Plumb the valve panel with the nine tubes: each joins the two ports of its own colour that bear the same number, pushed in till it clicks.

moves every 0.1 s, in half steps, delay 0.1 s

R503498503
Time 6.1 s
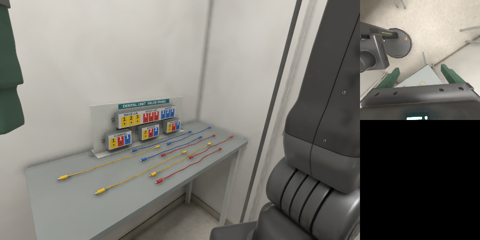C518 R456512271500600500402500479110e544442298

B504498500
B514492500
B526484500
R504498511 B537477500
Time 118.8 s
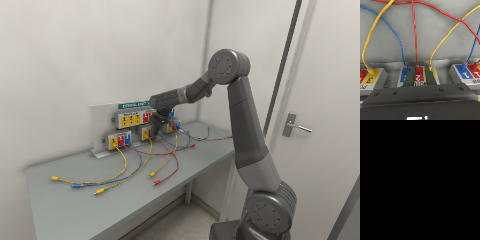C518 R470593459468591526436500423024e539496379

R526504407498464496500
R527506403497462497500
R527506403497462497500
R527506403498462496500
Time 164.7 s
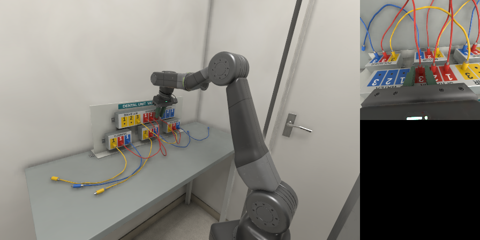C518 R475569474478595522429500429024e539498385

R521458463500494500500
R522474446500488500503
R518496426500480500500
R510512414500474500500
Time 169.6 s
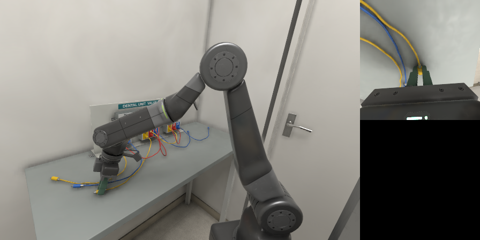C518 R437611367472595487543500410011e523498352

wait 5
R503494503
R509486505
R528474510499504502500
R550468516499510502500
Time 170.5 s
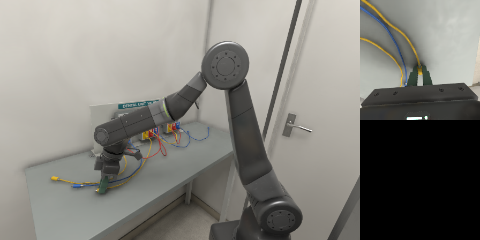C518 R439608368472595487542500409011e527496352

R574474521500518500500
R590486526501522498500
R596494532500526500500
R598496536500528500500
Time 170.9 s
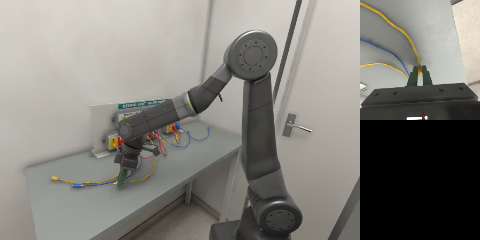C518 R457604374470595492527500404011e542490352

R597498543501526498500
R595500549501526498500
R590500555500526500500
R585500561500528500500
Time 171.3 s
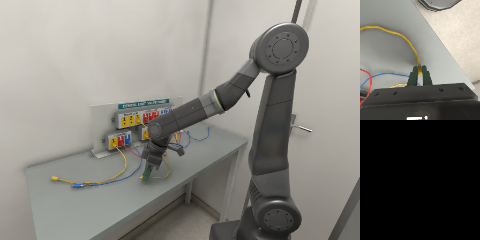C518 R478604384468595498507500400011e557486352

R579498567501528498500
R571496573501528498500
R558484577501528498500
R539470580501528498500
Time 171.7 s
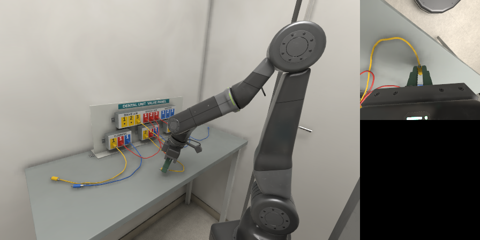C518 R493603399469595505485500401011e565485352

R514452577500528500500
R486438572500526500500
R463432563501526498500
R447436557501524498500
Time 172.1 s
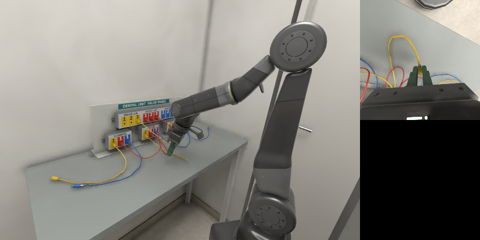C518 R492590415471595511465500406011e565485354

R433440551500524500500
R425444549500524500500
R420450548502524501500
R419454547502524501500
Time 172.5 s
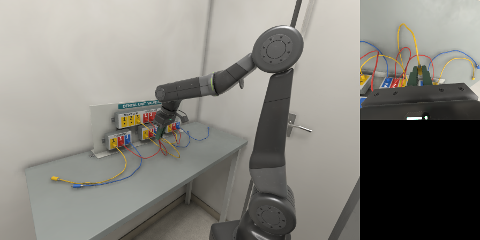C518 R476578426474595516449500414011e555487360

R419458547502524501500
R419462547500524500500
R422476546499522502500
R427494543500518503500
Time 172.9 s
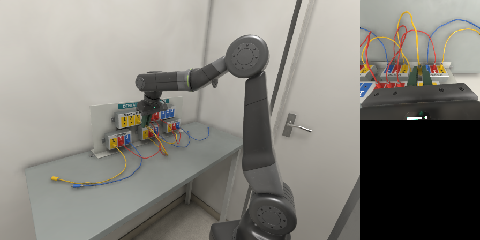C518 R458571437477595520434500425011e540493367

R445508534502514501500
R461516527502508501500
R479514519
R491508511
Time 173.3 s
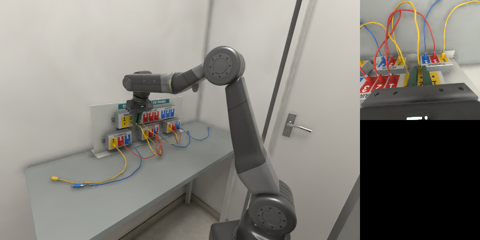C518 R448574443478595522429500430011e530498372

R497502503
R501500498
hold
hold
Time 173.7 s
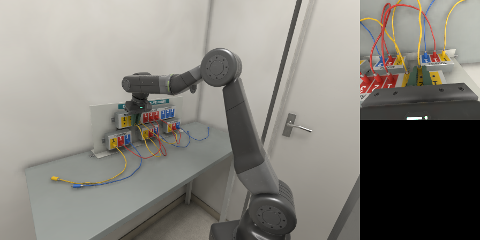C518 R447574444478595522429500429011e530498373

hold
hold
hold
R503498497
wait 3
R497496503
R494496508
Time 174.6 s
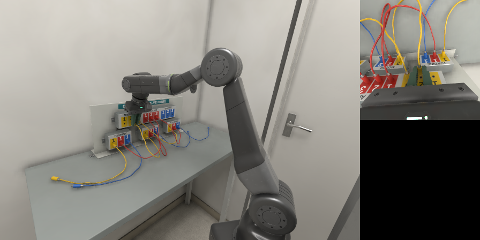C518 R447574443478595522429500429011e529499373

R491498511
R491498511
R490498512502500501500
R484498516505500504500
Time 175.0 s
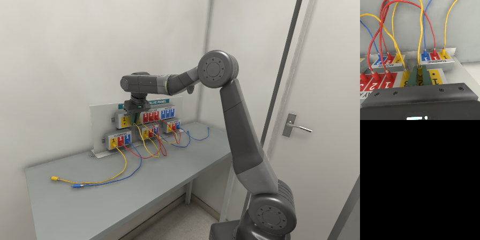C518 R445574445479595522429500429011e527500375

R478498523508500506500
R474498528508500509500
R478496523
R479496522
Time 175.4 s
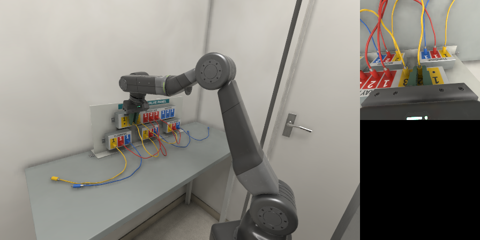C518 R444574447478595522429500430011e525502376

R487498512505500507500
R497498503503500505500
R503498497503500503500
R507498495500500500500
